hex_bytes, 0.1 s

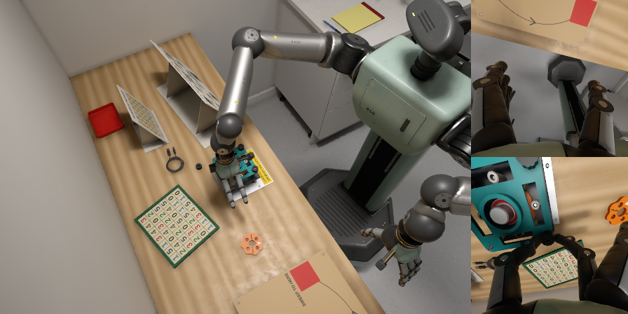R -64 1103 563, 2 100 -5, 36 -5 -93, 19, tips 0 -22 144, 23 103 128, 0 15 147, -23 103 129. L 368 945 255, 0 100 0, -61 0 80, 126, tips 0 76 145, 23 -74 147, 0 -74 147, -23 -74 147. Base. Camera 1222, -3 86 51, 100 4 0

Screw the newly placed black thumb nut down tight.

7F77F88037FC7DDAC8F3680080C80B8008008008007F37F1800800800800800800800800800000800800800800800800800800800800800800800800800
